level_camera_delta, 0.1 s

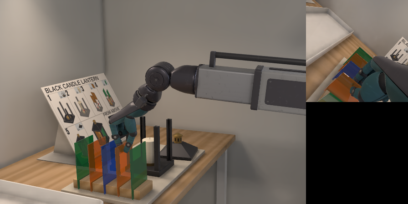R -88 337 1053, 1 100 0, -90 1 43, 0, tips 15 40 122, 23 54 121, 6 54 124, -8 29 71, -16 30 61. Camera 1256, 0 20 98, 100 2 0

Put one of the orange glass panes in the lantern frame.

R499478500t507539474i496481492m498477486r500499496l500500499
